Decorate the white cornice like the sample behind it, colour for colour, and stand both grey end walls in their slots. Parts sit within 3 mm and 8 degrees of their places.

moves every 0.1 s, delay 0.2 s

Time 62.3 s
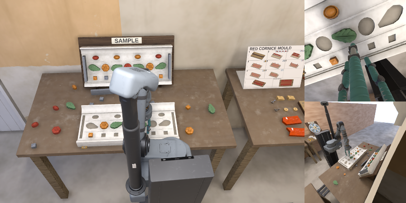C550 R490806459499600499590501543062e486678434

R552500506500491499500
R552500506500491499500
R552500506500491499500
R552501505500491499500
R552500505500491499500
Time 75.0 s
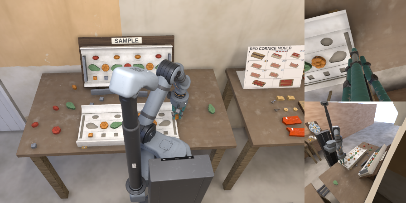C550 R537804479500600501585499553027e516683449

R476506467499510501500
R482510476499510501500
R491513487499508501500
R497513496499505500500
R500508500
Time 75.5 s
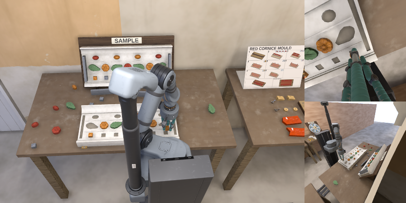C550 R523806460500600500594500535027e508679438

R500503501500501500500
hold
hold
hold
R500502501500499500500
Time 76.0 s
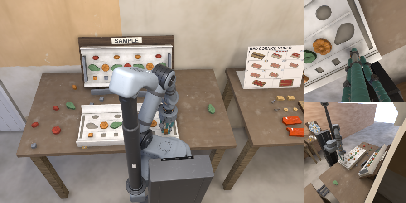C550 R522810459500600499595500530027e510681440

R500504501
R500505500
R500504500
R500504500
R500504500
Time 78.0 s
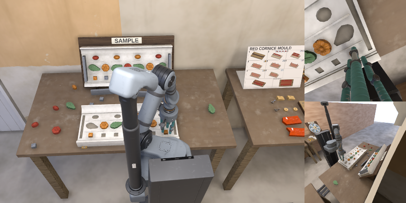C550 R524808460500600500595500530036e510681439

R544500527500511500500
R545500528500510500500
R545500527500510500500
R544500527501510500500
R544500527501510499500
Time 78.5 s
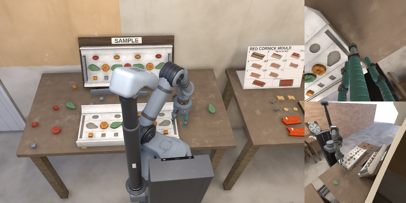C550 R545806473500600499599500514063e522684448

R544500527501510499500
R544500527501511499500
R545500528501511500500
R544500528501510500500e529519517
R544501527501510499500e529521517
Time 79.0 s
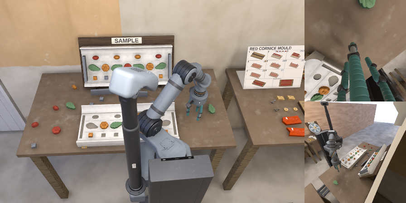C550 R569806487500600499600500494064e538692459

R543501526501510499500e530522517
R542500526501510499500
R537503523501510499500
R529506518501510499500
R516510511502508500500
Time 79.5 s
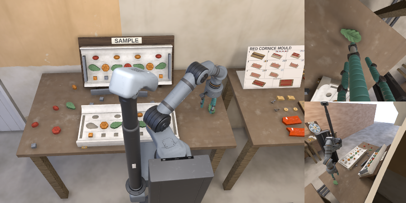C550 R593806502500600499597500475064e555703469

R506511504502506500500
R501507500501503499500
R499502500
hold
R500500500
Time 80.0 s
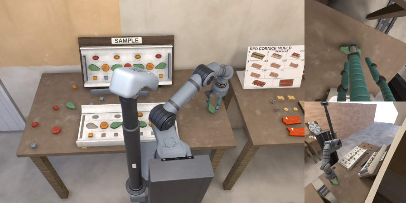C550 R602811507500600500592500462064e562710472

R500501500
R500505500
R499509500
R500514500
R500517500
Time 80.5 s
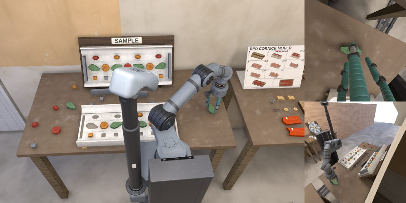C550 R601812507500600500593500462064e562710473

R500515500
R500511501
R500506500
R500503500500499500478
hold
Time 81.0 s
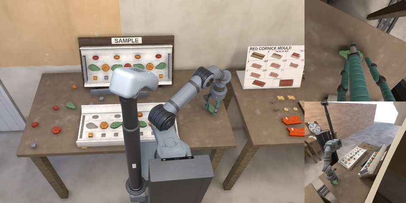C550 R601819507500600500593500462064e563715474

R500501500500500500500
R500500500
hold
hold
hold
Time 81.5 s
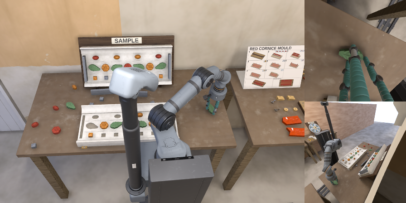C550 R601820507500600500593500463050e563715474

hold
R500498500500499500490
R500492500500495500500
R498484499500489500500
R489475496500482500500
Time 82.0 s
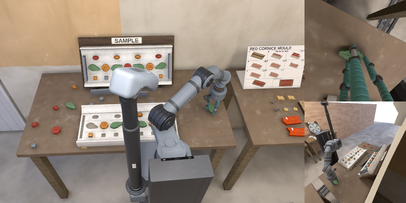C550 R601819507500600500593500464049e563715474

R478470491500476500500
R465474487500474500500
R455481483499474500500
R451489481498474500500
R450493480498474501500e463482485
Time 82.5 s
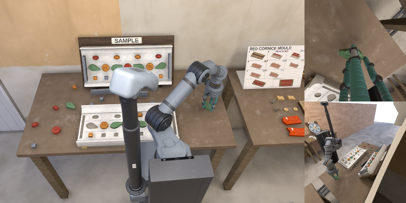C550 R590806503501600501600499503049e554702469

R450497480499473501500e466483485
R449499480499473500500e466482486
R449500481499474500500e467484487
R450500481499474501500e468487486
R450500480499474501500
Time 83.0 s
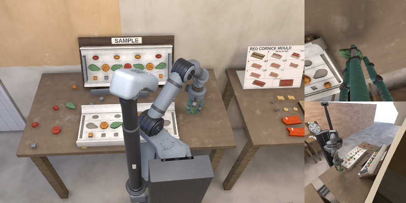C550 R563804492501600501586499551049e534690461

R450500480499474500500
R450500481499474500500
R452501482499474501500
R460506484499474501500
R470510488499475500500
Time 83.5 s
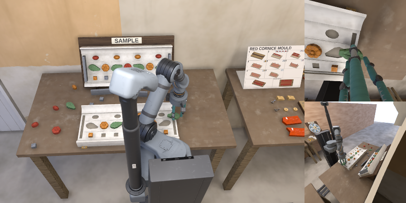C550 R535804482501600500551499586049e516683452

R483513494499480500500
R494513498500486501500
R500508500500492501500
hold
R500500500
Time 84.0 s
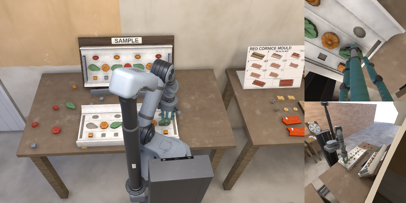C550 R524809478500600500517500599049e510684452

hold
hold
R501502500500501500500
R500504500
R500505500
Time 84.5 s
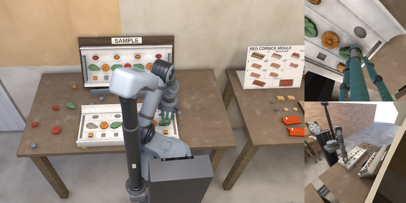C550 R524810478500600500516500599049e510684452

R500505500
R500505500
R500504500
R500503500
R500503500
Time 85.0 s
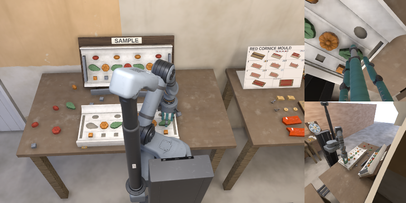C550 R524813478500600500517500599049e511686454

hold
R500501500
hold
R500500500
R500500500500500500510
R500500500500500500508
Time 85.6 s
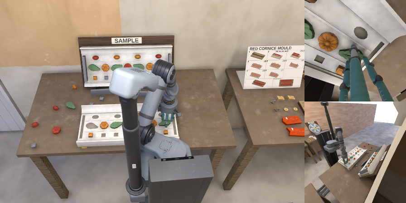C550 R524814478500600500517500599049e511687455

hold
hold
R500499500
R500492500
R499484501500499500500
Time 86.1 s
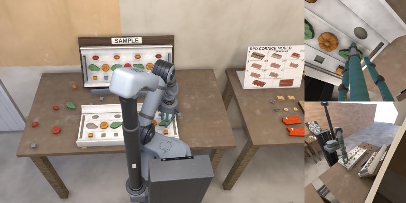C550 R524814478500600500517500599057e512687455

R492479509
R484477518500498500480
R476482530
R470489537500498500500
R468496540500498500500
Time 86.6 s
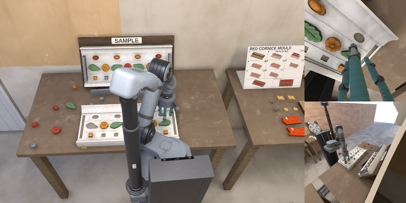C550 R520804483501600500515500599054e507682452

R467499540500498501500e482514519
R467500541500498501500
R467500541501498501500
R468501541501498500500
R467501541
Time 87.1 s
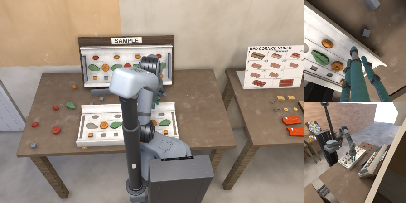C550 R502802505501600499511501599037e496687462

R467500541501498501500
R467500540
R468500540501498501500
R469501539501498501500
R474504534502498501500
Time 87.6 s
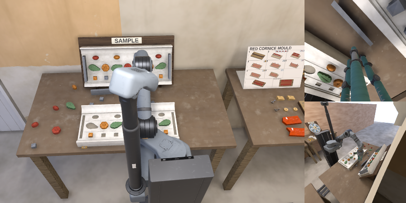C550 R485802527501600499508501600037e488697475

R479506528502498501500
R487508518
R494510509501499500500
R499507503
hold
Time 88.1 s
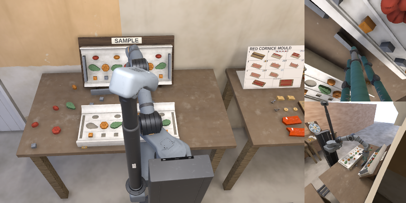C550 R473805541501600499505500600037e483711486

hold
hold
hold
R500500501
R501500501
hold
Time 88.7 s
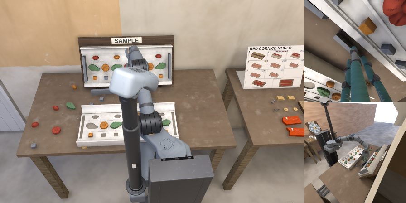C550 R473806542501600500505500600037e483712487

hold
hold
R500505500
R499511499500500501500
R499516499
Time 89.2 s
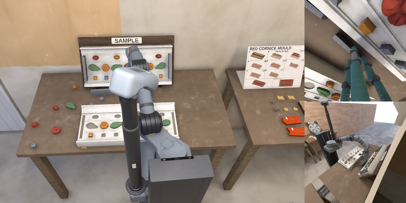C550 R473806542501600500505500600037e483712487

R500518500
R500516500e498513501
R500511500
R500506500
R500503500
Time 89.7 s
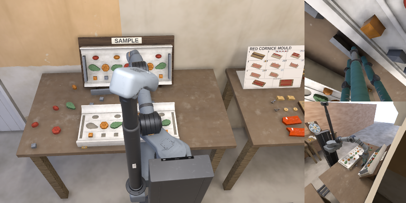C550 R473815542500600500505500600037e483717488

hold
R500501500
R500500500500500500478
R500500500
hold
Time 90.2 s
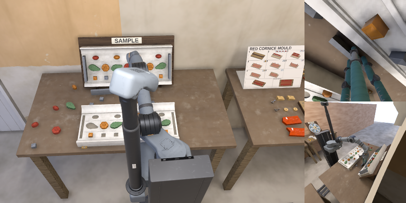C550 R473816542500600500505500600037e483718488

hold
hold
hold
hold
hold
